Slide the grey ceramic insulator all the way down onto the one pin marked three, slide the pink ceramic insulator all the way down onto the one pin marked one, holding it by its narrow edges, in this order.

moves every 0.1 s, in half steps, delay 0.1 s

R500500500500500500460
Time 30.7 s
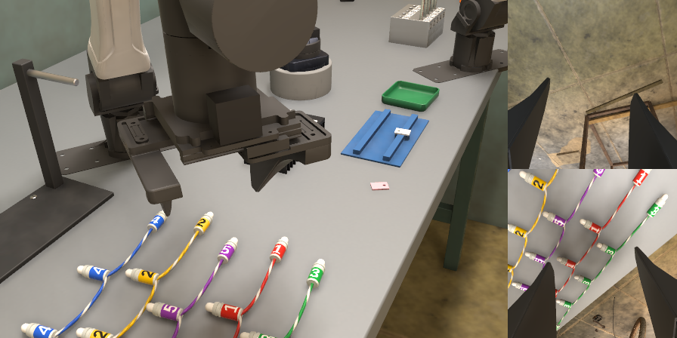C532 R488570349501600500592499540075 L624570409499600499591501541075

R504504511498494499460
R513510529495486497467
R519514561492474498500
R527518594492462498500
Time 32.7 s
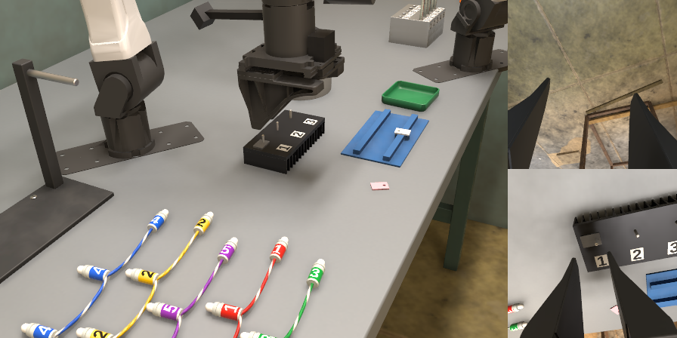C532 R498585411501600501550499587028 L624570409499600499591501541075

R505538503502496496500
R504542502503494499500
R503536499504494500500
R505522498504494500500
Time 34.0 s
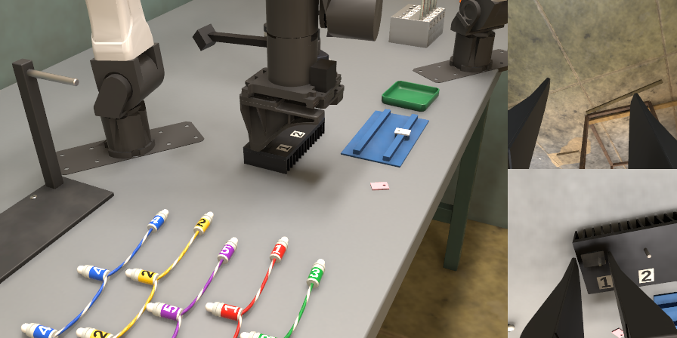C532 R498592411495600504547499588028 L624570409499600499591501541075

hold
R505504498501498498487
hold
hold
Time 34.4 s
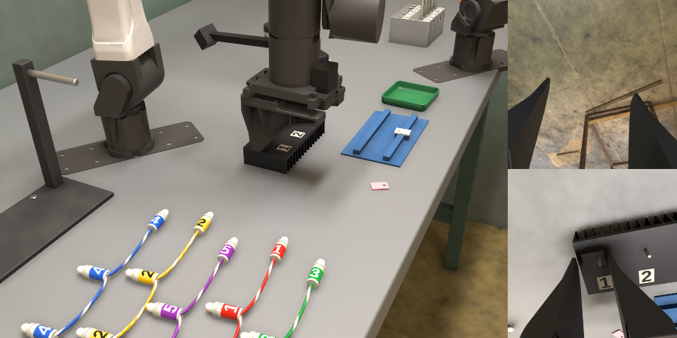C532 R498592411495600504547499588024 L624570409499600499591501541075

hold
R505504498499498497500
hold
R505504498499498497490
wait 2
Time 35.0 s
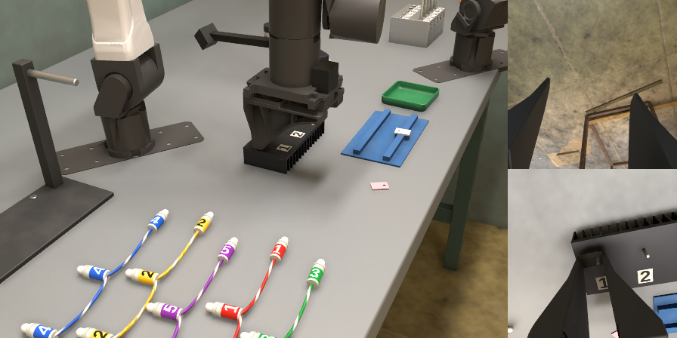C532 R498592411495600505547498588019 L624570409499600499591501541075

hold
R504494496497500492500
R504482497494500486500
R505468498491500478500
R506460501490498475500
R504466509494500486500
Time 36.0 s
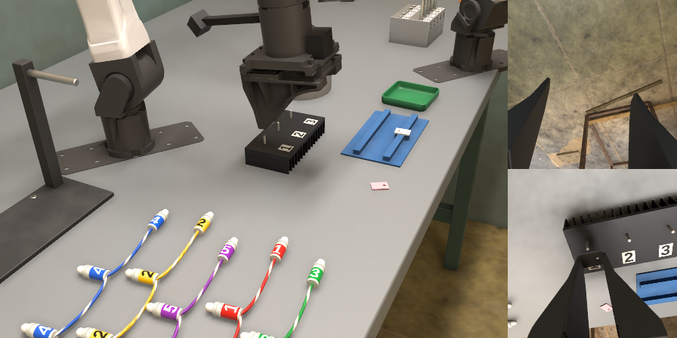C532 R500586413506600500544497590019 L624570409499600499591501541075

R533510577507510517500
R532510570506512514500
R527508558505512512500
R519506543
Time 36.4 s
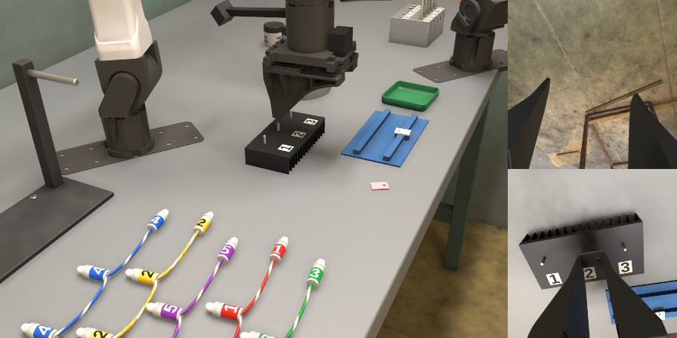C532 R505587424498600503544498590019 L624570409499600499591501541075

R512502530
hold
hold
hold
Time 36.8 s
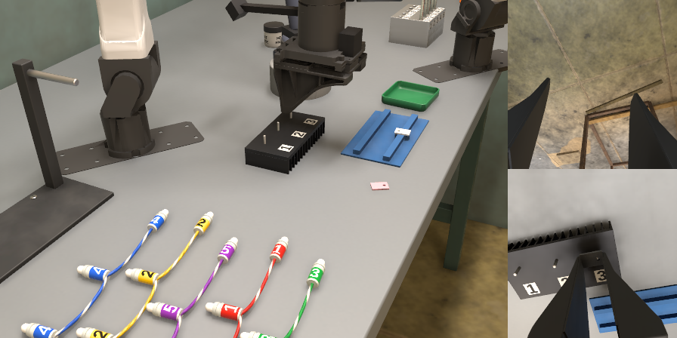C532 R507588429496600504547498588019 L624570409499600499591501541075

hold
R496500498
R495500493
R495500493
hold
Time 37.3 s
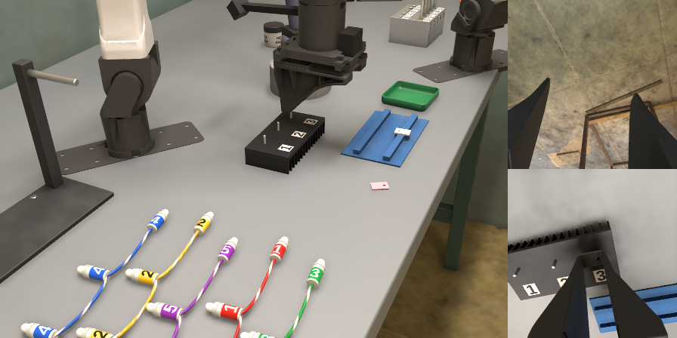C532 R507588429496600504548498588019 L624570409499600499591501541075

R496498498
hold
hold
R502504501503498504500
R504508500502498505500
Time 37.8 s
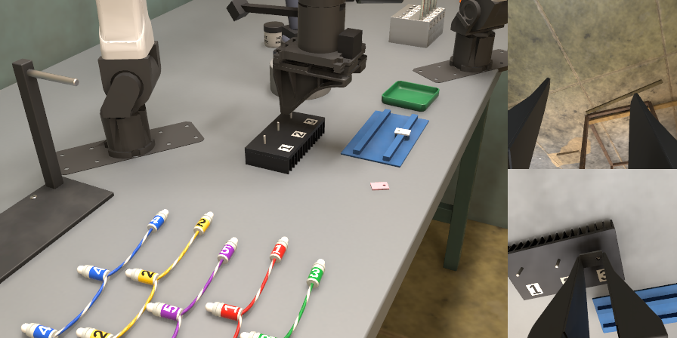C532 R507588428495600505549498587019 L624570409499600499591501541075

hold
R502504501502498505500
hold
R500500500
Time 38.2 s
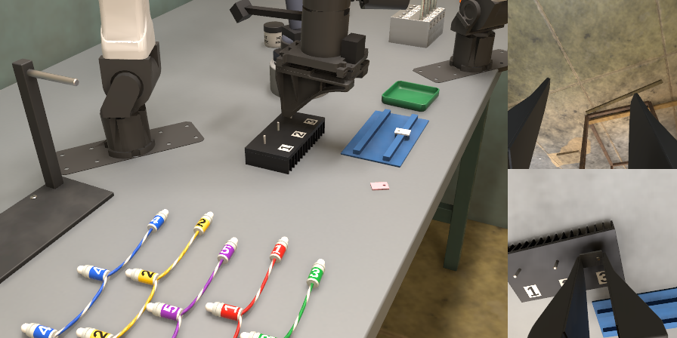C532 R508589428493600505548499588019 L624570409499600499591501541075

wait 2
R500508500
R502514501
R502520501
R503522499501500498500
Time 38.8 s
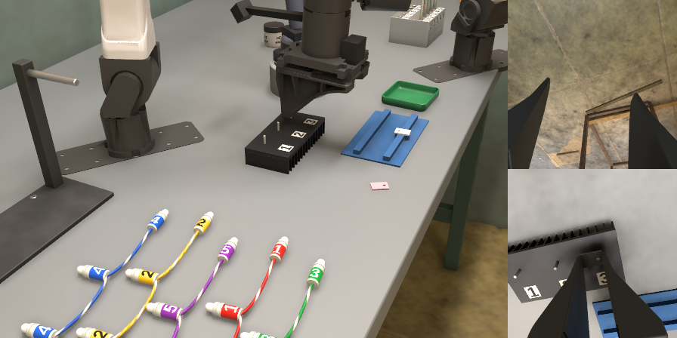C532 R507590428492600505548500588019 L624570409499600499591501541075

hold
R504512500
hold
hold
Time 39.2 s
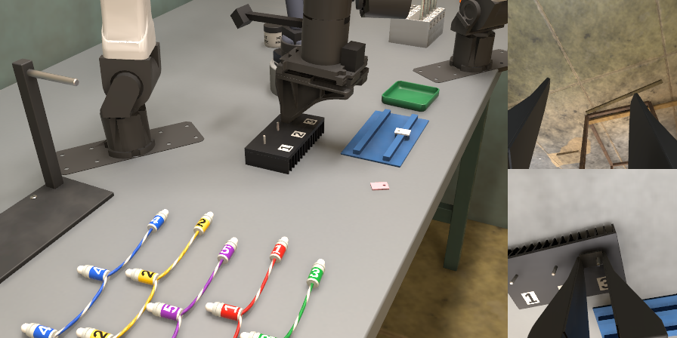C532 R507592428492600505549499587019 L624570409499600499591501541075

R503508499500500500510
R503508499500500500509
hold
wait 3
R502490496496498489500
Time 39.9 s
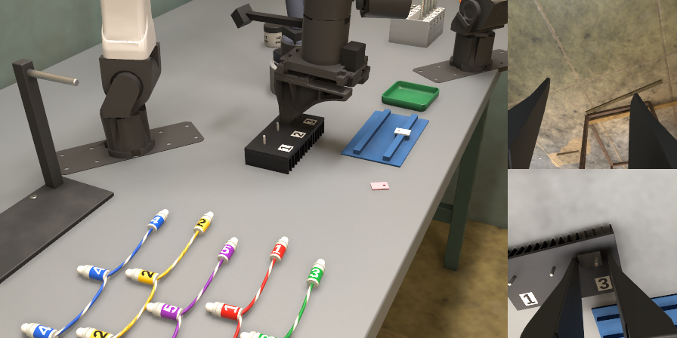C532 R508592428492599506549499587028 L624570409499600499591501541075

R501474498496500480500
R496462498496508482500
R496458496496518491500
R502462487497532501500
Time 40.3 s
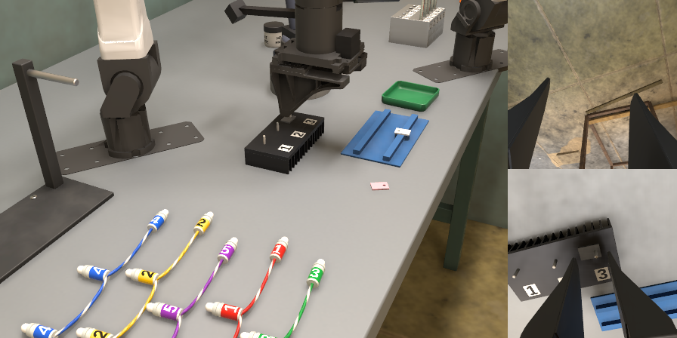C532 R508588428500600505549495587028 L624570409499600499591501541075

R512466475498542504500
R528476458498550504500
R539488444500552504500
R546498434500554504500
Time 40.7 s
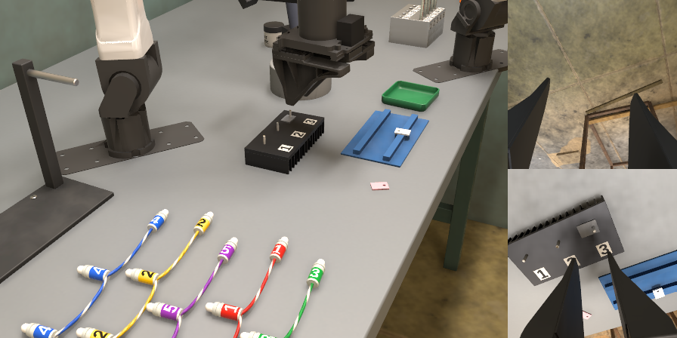C532 R511583424502600505564495577028 L624570409499600499591501541075

R549502428500554504500
R549504428500554504500
R549506428500554504500
R548510430500554504500
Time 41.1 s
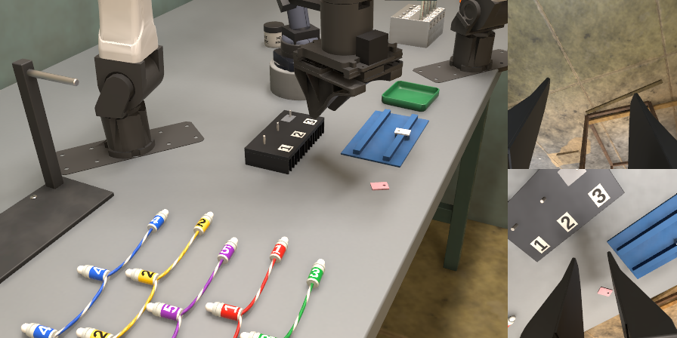C532 R518583413501600505582496558028 L624570409499600499591501541075

R548512430502554505500
R548512430502554505500
R549512433503554504500
R547512436501554503500
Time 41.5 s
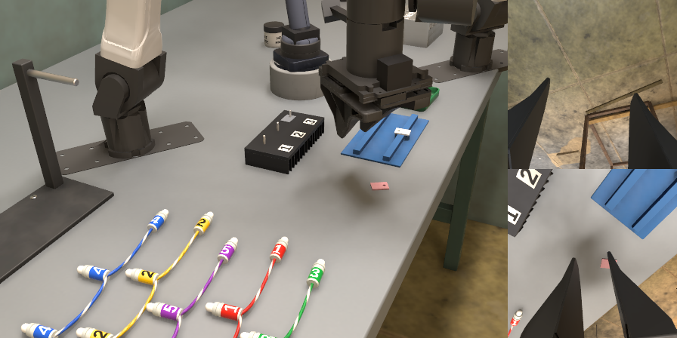C532 R526585402501600505594498535028 L624570409499600499591501541075

R541514444501554503500
R531518460503548504500
R519520476503540504500
hold
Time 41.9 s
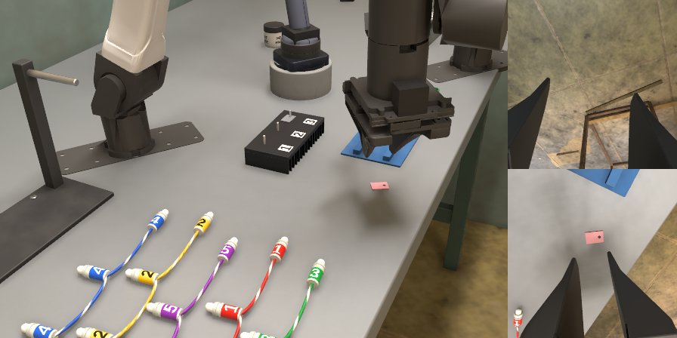C532 R532587394501600505599499513028 L624570409499600499591501541075

hold
hold
R504504500
R504506500
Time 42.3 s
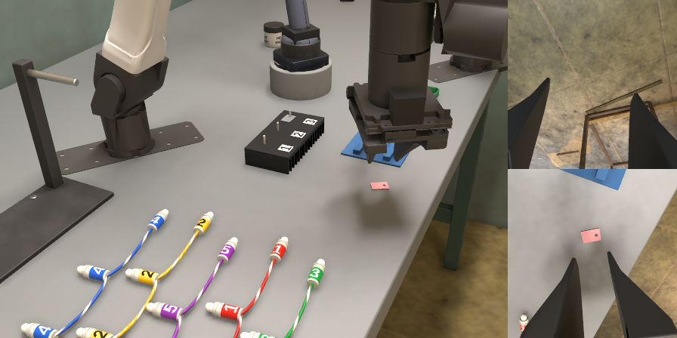C532 R532589393500600505600500505028 L624570409499600499591501541075

R508522502498502499500
R512538504494502499500
R512548504
R511550501493502501500
